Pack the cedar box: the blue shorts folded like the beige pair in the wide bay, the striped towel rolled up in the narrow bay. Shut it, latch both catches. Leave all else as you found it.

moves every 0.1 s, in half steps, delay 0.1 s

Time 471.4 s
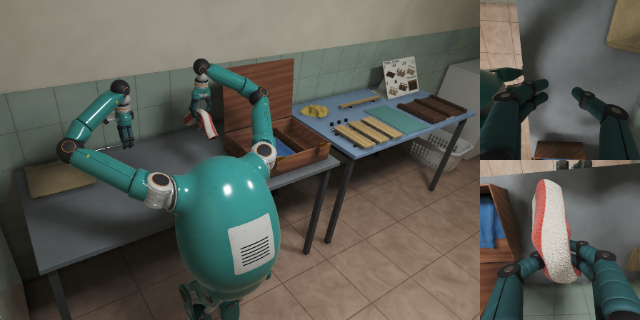C533 R473693634500600500416501446016t500481645i512513646m488514646e538669645 L400700579499600500446500584036t500527645i512474647m488474646e370676520

B497471500
B497470500
B496469499
B496467499
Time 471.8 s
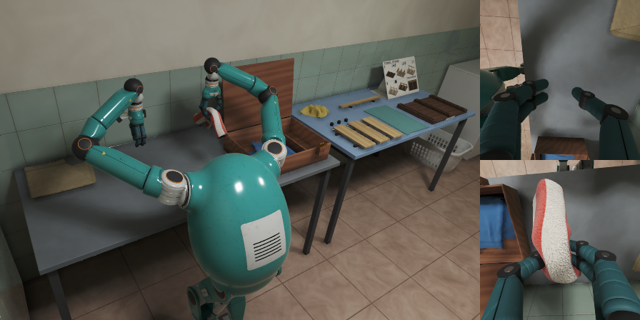C533 R485694640500600500416501446016t500481645i512513646m488514646e550669651 L412700585499600500446500584036t500527645i512474647m488474646e382676526

B496466500
B496465500
B496464500
B496464500
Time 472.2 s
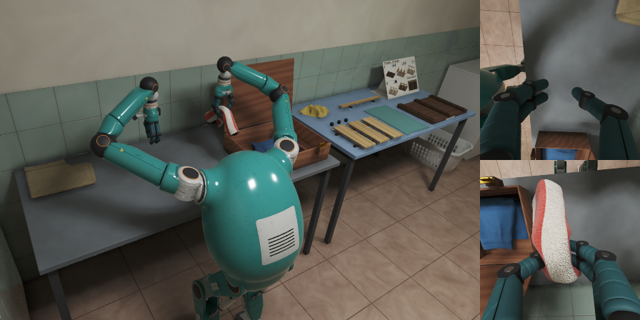C533 R499694647500600500416501446016t500481645i512513646m488514646e564669657 L426700592499600500446500584036t500527645i512474647m488474646e396676533

B496463500
B496462499
B496461499
B495461500
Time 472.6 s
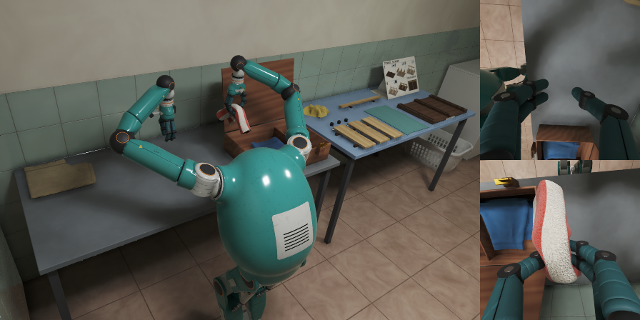C533 R514693654500600500415501447016t500481645i512513646m488514646e579669665 L441700600499600500446500584036t500527645i512474647m488474646e411676541

B495461500
B495460499
B496460499
B496460500
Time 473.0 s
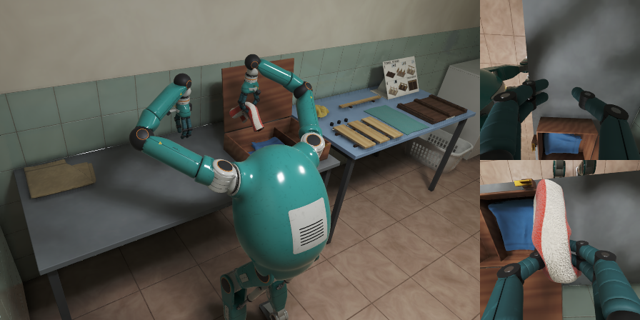C533 R530693662500600500415501447016t500481645i512513646m488514646e595669673 L457700608499600500446500584036t500527645i512474647m488474646e427676549

B495460500
B495460500
B495460500
B496460499
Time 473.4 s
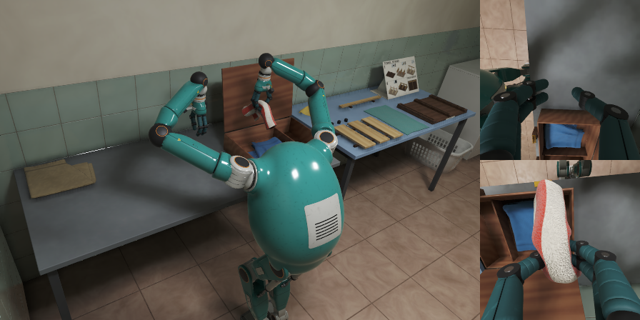C533 R546693670500600500415501447016t500481645i512513646m488514646e611669681 L473700616499600500446500584036t500527645i512474647m488474646e443676557

B496461499
B496462500
B495462500
B495463500
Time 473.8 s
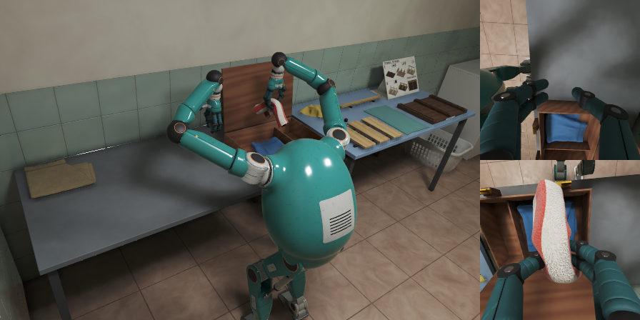C533 R562694678500600500415501447016t500481645i512513646m488514646e627669688 L489700624499600500446500584036t500527645i512474647m488474646e458676565

B496464499
B496464499
B496465500
B496467500
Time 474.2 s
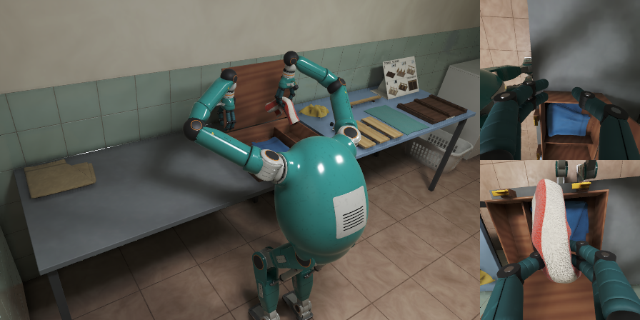C533 R576694685500600500415501447016t500481645i512513646m488514646e641669695 L503700631499600500446500584036t500527645i512474647m488474646e473676572

B496468500
B497469500
B497470500
B497472499
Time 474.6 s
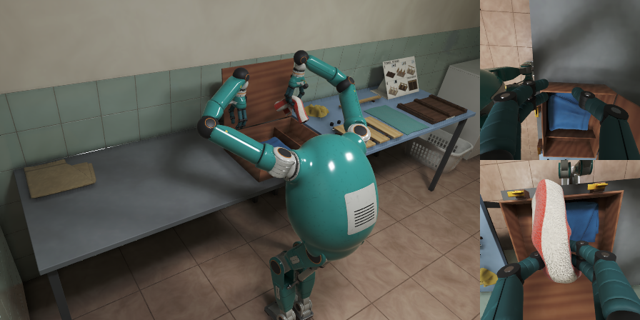C533 R589693691500600500415501447016t500481645i512513646m488514646e654669701 L516700637499600500446500584036t500527645i512474647m488474646e485676578

B497473499
B497475500
B497476500
B497478500
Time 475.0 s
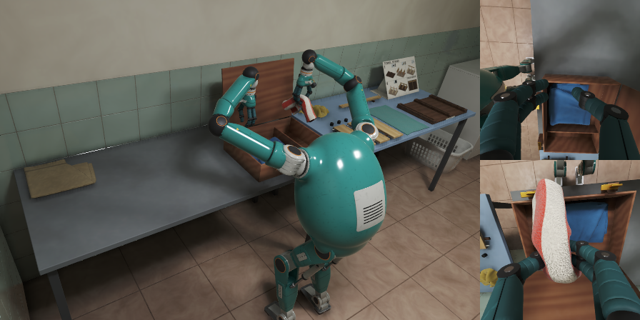C533 R599693696500600500415500447016t500481645i512513646m488514646e664669706 L526700642499600500446500584036t500527645i512474647m488474646e496676583

B498480500
B498482500
B498483500
B498485500
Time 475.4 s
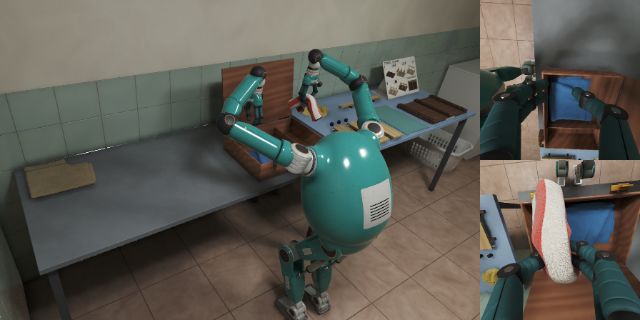C533 R607694700500600500415501447016t500481645i512513646m488514646e672669710 L533700646499600500446500584036t500527645i512474647m488474646e503676587

B499487500
B499489500
B499491500
B499493500
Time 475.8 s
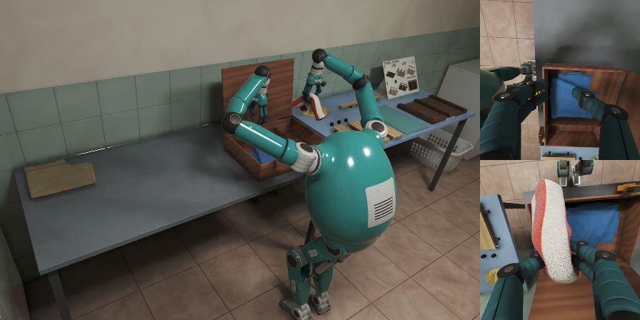C533 R611694702500600500415500447016t500481645i512513646m488514646e676669712 L538700648499600500446500584036t500527645i512474647m488474646e508676589

B499494500
hold
hold
hold
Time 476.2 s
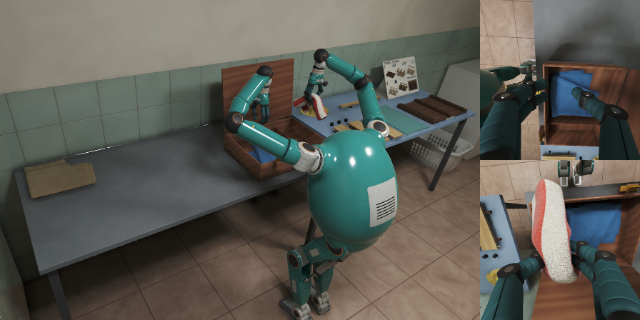C533 R613693703500600500415500447016t500481645i512513646m488514646e678669713 L540700649499600500446500584036t500527645i512474647m488474646e509676590

hold
hold
hold
hold
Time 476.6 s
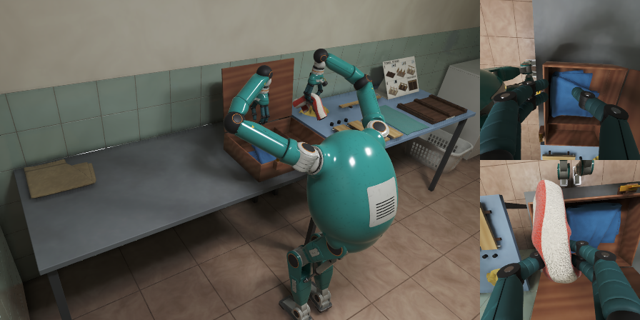C533 R613693703500600500415500447016t500481645i512513646m488514646e678669713 L539700649499600500447500584036t500527645i512474647m488474646e509676590

hold
hold
hold
hold
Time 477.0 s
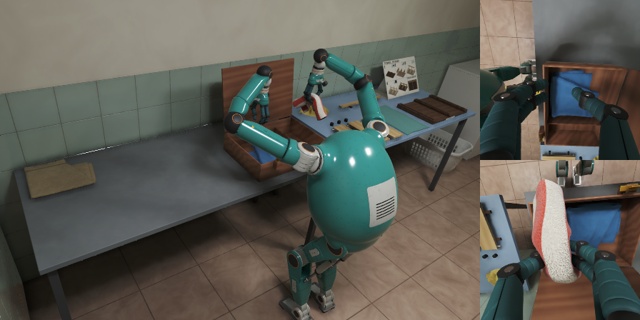C533 R613693703500600500415501447016t500481645i512513646m488514646e678669713 L539700649499600500446500584036t500527645i512474647m488474646e509676590

hold
hold
hold
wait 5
R502508504502500502500
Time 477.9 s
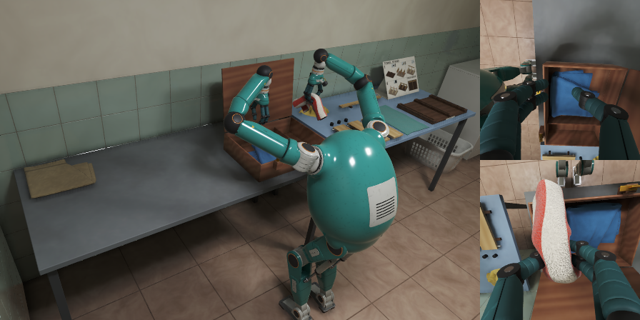C533 R613693703500600500415501447016t500481645i512513646m488514646e678669713 L539700649499600500446500584036t500527645i512474647m488474646e509676590

R503520508504500504500e518500501
R505532514506500504500e530494498
R505542518510498505500e538496497
R507552520513498507500e540502499
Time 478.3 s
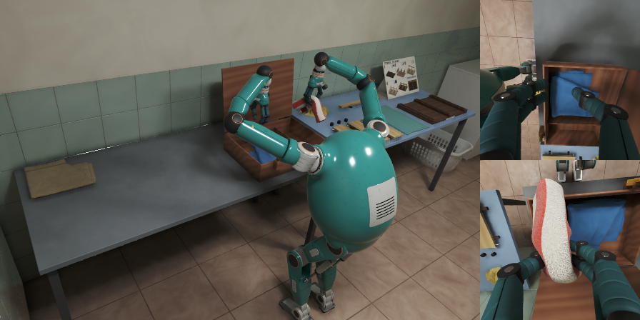C533 R613700706497600506415501447016t500481645i512513646m488514646e684669713 L539700649499600500447500584036t500527645i512474647m488474646e509676590

R507556520513498507500e540512503
R505556516513498509500e530520506
R505562512511500509500
R505560510511500509500
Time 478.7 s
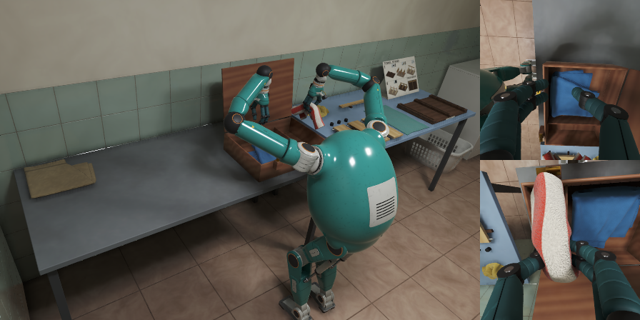C533 R615713709491599514416500446016t500481645i512513646m488514646e691673714 L539700649499600500446500584036t500527645i512474647m488474646e509677590

R505560508513500507500
R504560506513500507500
R502562504513500507500
R502562504511500507500
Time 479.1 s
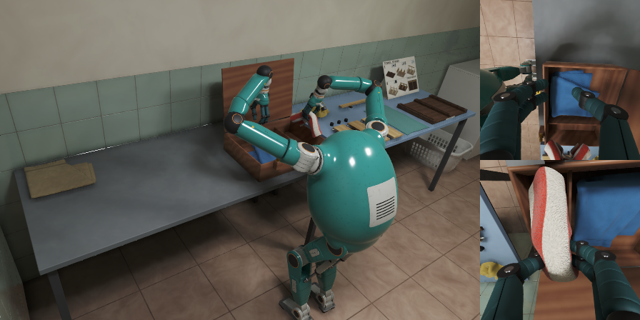C533 R615727711485596524416501446016t500481645i512513646m488514646e696679716 L539700649499600500446500584036t500527645i512474647m488474646e509676590

R502560502508500505500
R504556498506500504500
R504550496504500504500
R504538496
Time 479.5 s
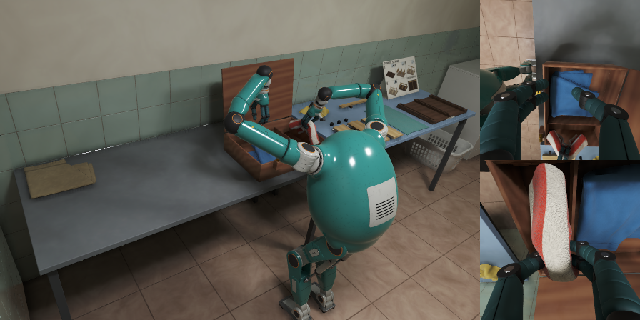C533 R616739711482594528416500446016t500481645i512513646m488514646e697684717 L539700649499600500446500584036t500527645i512474647m488474646e509677590

R502526498
R500514498
hold
hold
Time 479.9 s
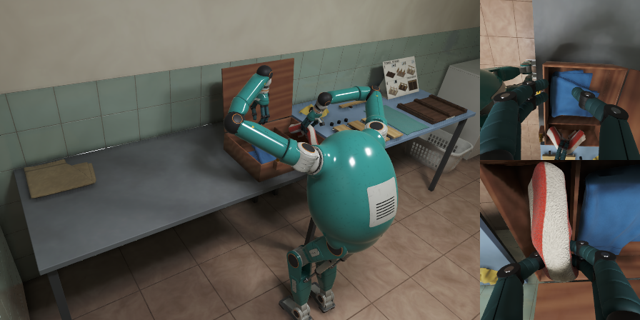C533 R616743710482594528416500446016t500481645i512513646m488514646e697686718 L539700649499600500446500584036t500527645i512474647m488474646e509677590

hold
hold
hold
hold
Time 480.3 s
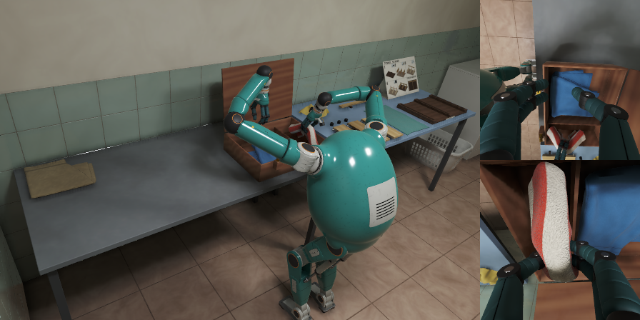C533 R616743710482594528416500446016t500481645i512513646m488514646e697686718 L539700649499600500446500584036t500527645i512474647m488474646e509677590

hold
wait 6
R500504502
R500508504502500500500
R498512504
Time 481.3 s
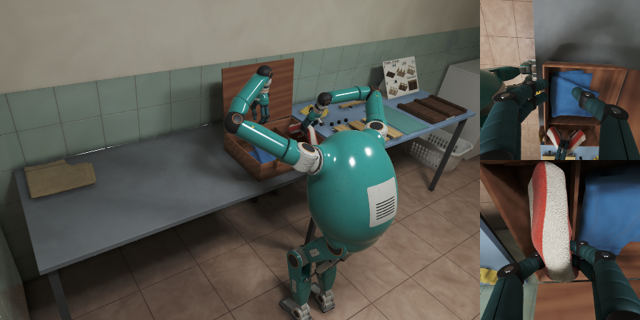C533 R616744710482594529416500446016t500481645i512513646m488514646e697686718 L539700649499600500446500584036t500527645i512474647m488474646e509677590

R498514504
R496520506500500502500
R496524506
R497526508
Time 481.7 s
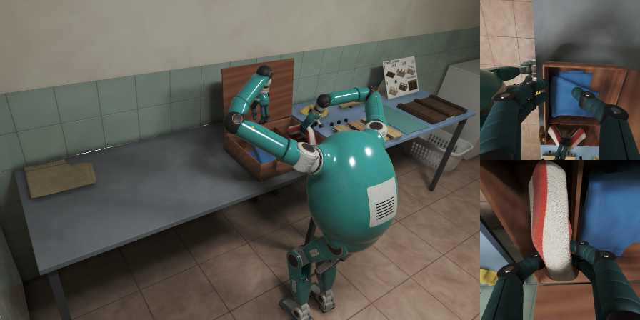C533 R616748712481594529416500446016t500481645i512513646m488514646e697689718 L539700649499600500446500584036t500527645i512474647m488474646e509677590

R497524508
R499526508
R499526510500500498500
R499526510498500498500
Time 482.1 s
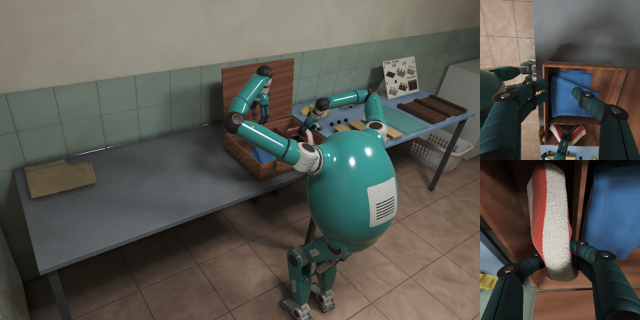C533 R615753713481594529416500446016t500481645i512513646m488514646e696692719 L539700649499600500446500584036t500527645i512474647m488474646e509677590

R501526510496500498500
R501526512
R501524512496500498500
R501520514494500496500
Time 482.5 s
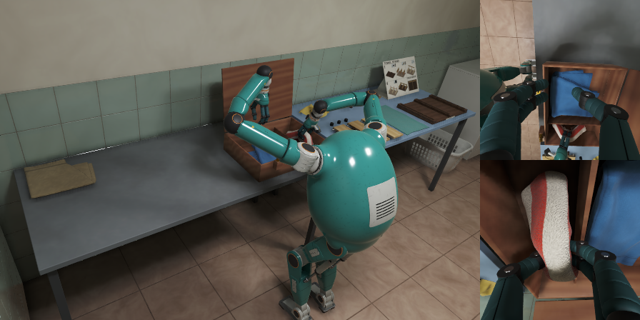C533 R615759716483595527416500446016t500481645i512513646m488514646e697695719 L539700649499600500446500584036t500527645i512474647m488474646e509677590

R501518516494500494500
R499518516492500495500
R497518516492500495500
R497516516492500495500
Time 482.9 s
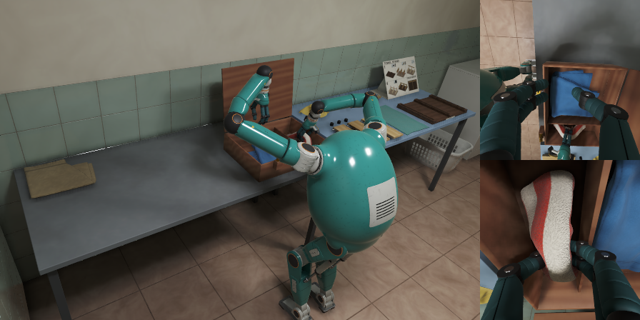C533 R615763719486597521416500446016t500481645i512513646m488514646e695697720 L539700649499600500446500584036t500527645i512474647m488474646e509676590

R497516516492500495500
R497514516492500495500
R497514516492500495500
R495514514492500495500
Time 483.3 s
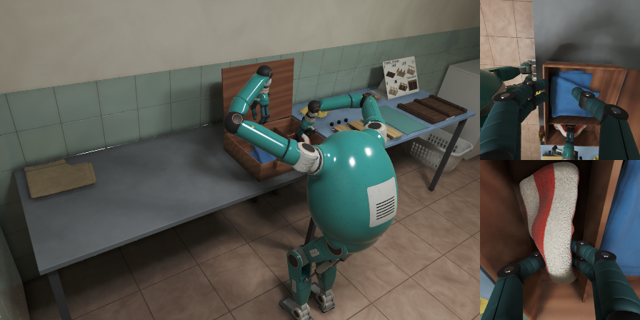C533 R614767723491598515416500446015t500481645i512513646m488514646e693698721 L539700649499600500446500584036t500527645i512474647m488474646e509676590

R495514514492500495500
R495514514492500495500
R495514514492500495500
R495514510492500495500e482502501
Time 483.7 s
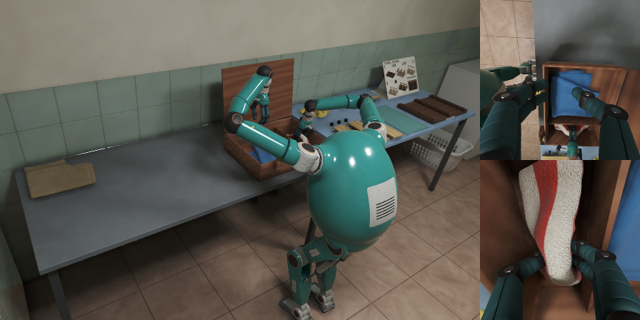C533 R613770726495600508416500446015t500481645i512513646m488514646e689701721 L539700649499600500446500584036t500527645i512474647m488474646e509676590

R495514508492500495500
R496514506494500496500
R498516504496500496500
R498510504496500498500
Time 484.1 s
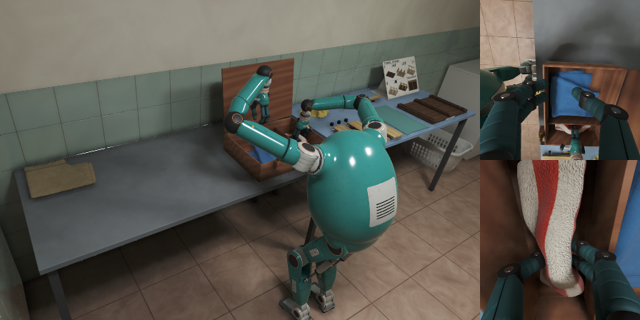C533 R612773727499600502416500446015t500481645i512513646m488513646e686702721 L539700649499600500446500584036t500527645i512474647m488474646e509676590

R498506502
R498504500
R500502500500500498500
hold
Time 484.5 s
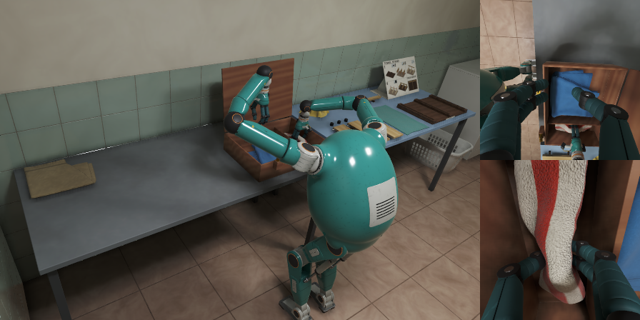C533 R612774728499600501416500446015t500481645i512513646m488513646e685703721 L539700649499600500446500584036t500527645i512474647m488474646e509676590

hold
Rm500498500
R500498500498500500500t500496501i500507501m500506501
R500496500t500483502i500521502m500521502
R502494500t500475501i500527501m500530501
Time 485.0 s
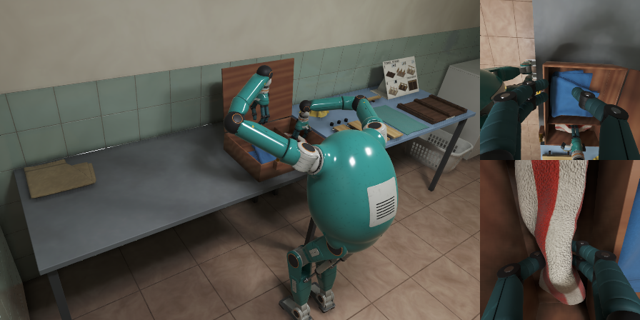C533 R612774728500600500416500446020t500479645i512516646m488516646e685702721 L539700649499600500446500584036t500527645i512474647m488474646e509676590

R500488500t500477500i500526500m500526500
R498482498t500486499
R496474498t500486498i500516498m500516498
R496466498t500484498i500519498m500519498
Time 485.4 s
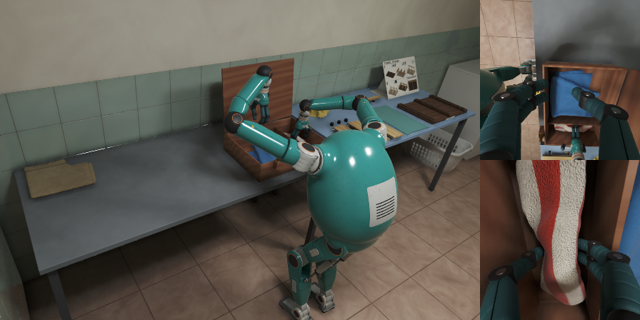C533 R612773728500600499416500446051t500464647i512532648m488532647e685701721 L539700649499600500446500584036t500527645i512474647m488474646e509676590

R496468498t500484497i500520498m500520498
R496472498t500484497i500522498m500522498
R498476498t500484497i500524498m500523498
R500492496t500497499i500515498
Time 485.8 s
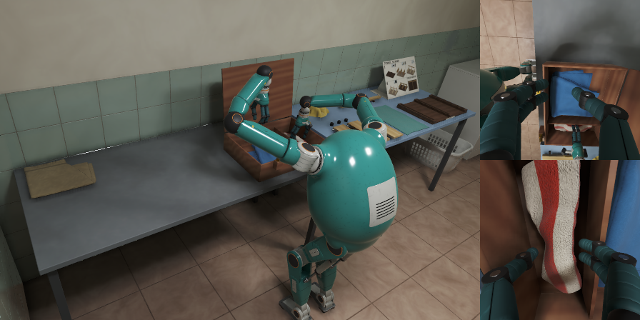C533 R612766728500600500416500446077t500451645i512544646m488545646e685699721 L539700649499600500446500584036t500527645i512474647m488474646e509676590

R500498498i500512499
R498498498t500501501m500510500
R498496496t500501501i500509500m500508500
R498494496t500502501i500504501m500503501
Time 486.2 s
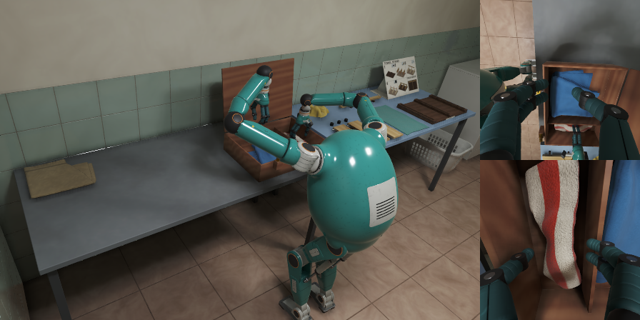C533 R612765728500600500416500446081t500451645i512549645m488549646e686698721 L540700649499600500447500584036t500527645i512474647m488474646e509676590

R498492496t500507501i500494501m500494501
R498488496t500513500i500487501m500487501
R498482498t500519498i500481499m500481499
R500476498t500519497i500483499m500483499
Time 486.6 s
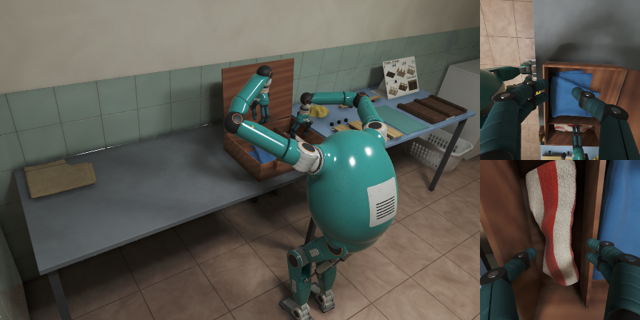C533 R611762727500600500416500446067t500459646i512543647m488543647e685697721 L539700649499600500446500584036t500527645i512474647m488474646e509676590

R500468498t500491500i500505500m500505500
R498460500
R498450500e498472496
R500444498m500505500e498466494
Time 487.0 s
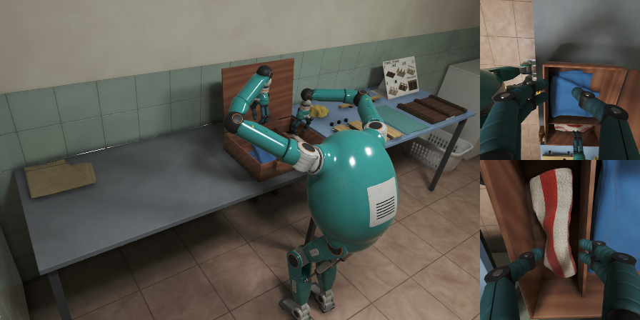C533 R611754727500600500416500446067t500457645i512542647m488542647e685693720 L539700649499600500446500584036t500527645i512474647m488474646e509676590

R498438502
R496436504
R494440506
R495440508
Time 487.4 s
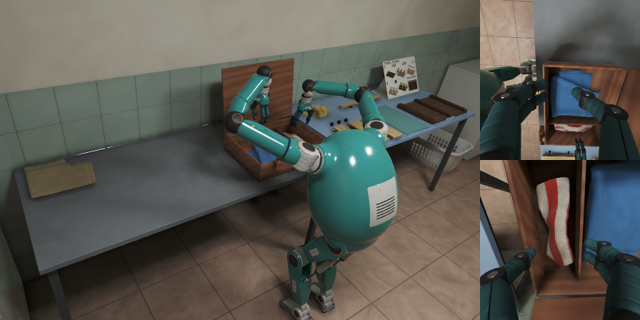C533 R610740727500600500416500446074t500454645i512545646m488545647e684687719 L539700649499600500446500584036t500527645i512474647m488474646e509676590

R495454508
R496470506
R498484502
hold
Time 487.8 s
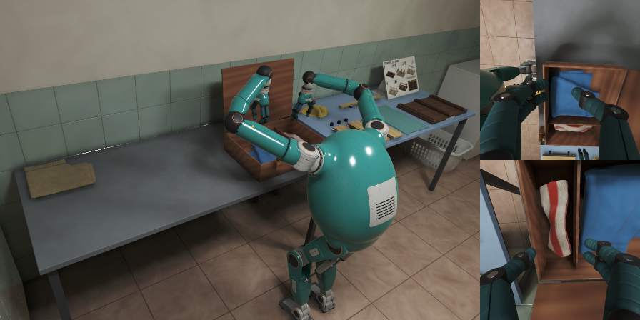C533 R609731729500600500416500446074t500454645i512545646m488545647e682684719 L539700649499600500446500584036t500527645i512474647m488474646e509676590

R500500500
hold
Rt500505500i500496500m500496500
R500502500500498500500t500513500i500488500m500488500
R500504500500494500500i500488500
R502506500500488500500t500503500i500498500m500498500
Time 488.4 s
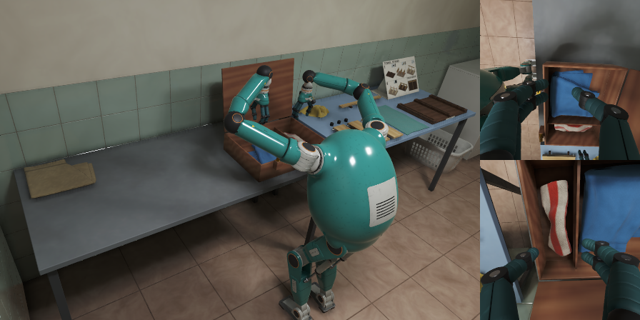C533 R609731729500600500417500444056t500463645i512537646m488536647e682684719 L539700649499600500446500584036t500527645i512474647m488474646e509676590

R502508500500484500500t500507499i500494499m500494499
R502508500500482500500t500503500i500497500m500496500
R502510500500480500500t500507499i500494499m500494499
R502512500500476500500t500516496i500487498m500487498
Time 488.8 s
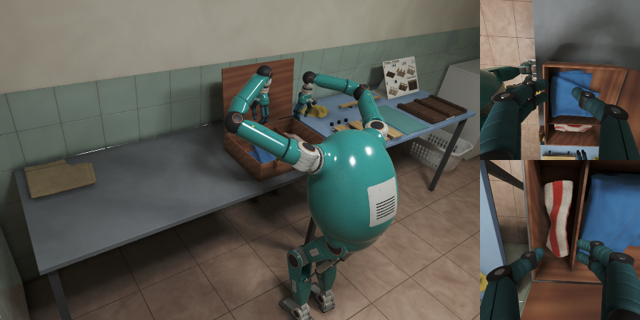C533 R610733729500600500426500433047t500468645i512532646m488532646e683686719 L539700649499600500446500584036t500527645i512474647m488474646e509676590

R502514500500472500500t500503500i500498500m500498500
R502514500500470500500t500497501i500501501m500501501
R502516500500472500500e504504502
R502514500500472500500e506498500
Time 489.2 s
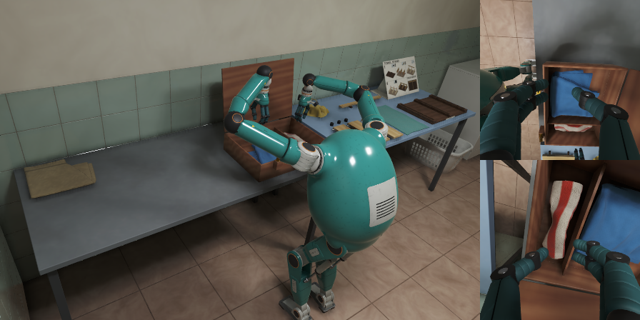C533 R610737729500600500442500419041t500471645i512530646m488529646e683687719 L539700649499600500447500584036t500527645i512474647m488474646e509676590

R504514498500472498500e500508502
R500510498500472500500e500508502
R502522498500472500500e500508502
R502514500500470500500e504508502
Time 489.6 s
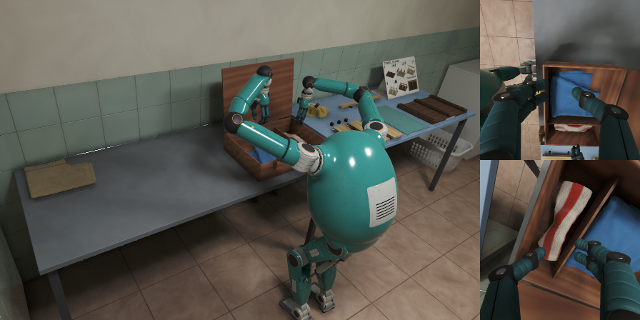C533 R611740728500600500461500408044t500469645i512530647m488530647e684689720 L539700649499600499446500584036t500527645i512474647m488474646e509677590

R502512500500470500500e500508502
R504518500500472498500e502510502
R502510500500472500500
R502514500500472500500
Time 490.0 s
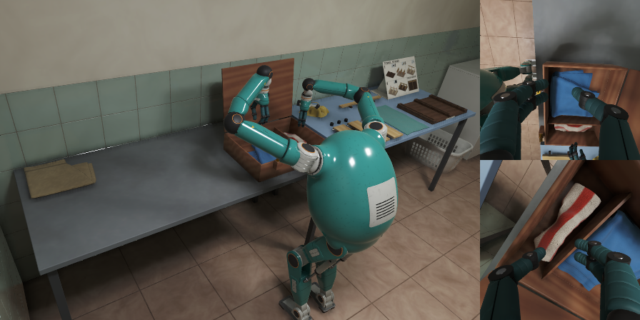C533 R611743728500600500483500402044t500469645i512530647m488530647e685690720 L539700649499600500447500584036t500527645i512474647m488474646e509676590

R502516500500472500500
R500512500500472500500
R502514500500472500500
R502516500500472500500
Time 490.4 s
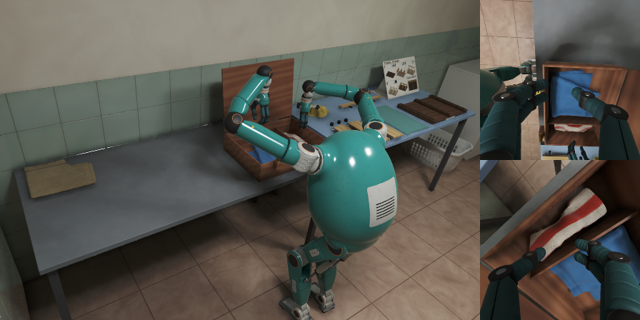C533 R611746728500600500504500400044t500469645i512530647m488530647e685692720 L539700649499600500446500584036t500527645i512474647m488474646e509676590

R502518500500472500500
R502520500500470500500
R502520500500470500500
R500522500500472500500
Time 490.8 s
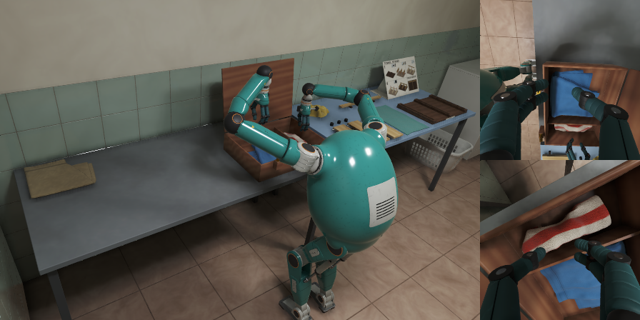C533 R612750728500600500527500404044t500469645i512530647m488530647e686695721 L539700649499600500446500584036t500527645i512474647m488474646e509676590

R500528500500472500500
R502536498500472500500
R502542500500472500500e502514502
R502546500500476500500e500516502
